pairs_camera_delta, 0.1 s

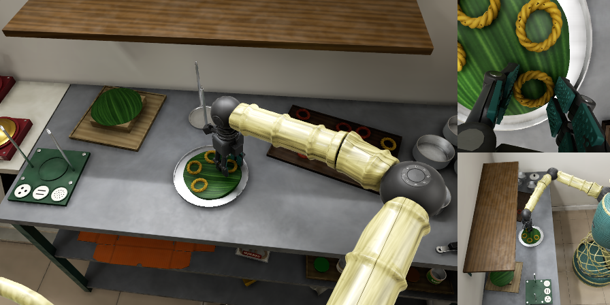R 2 35 1144, 3 62 79, 76 -53 38, 49. Base. Camera 958, -4 -62 -78

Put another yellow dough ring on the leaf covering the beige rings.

position x=+0 y=+3 z=+4 grip=+12 | base forward=+0 left=+0 turn_left=+0.0
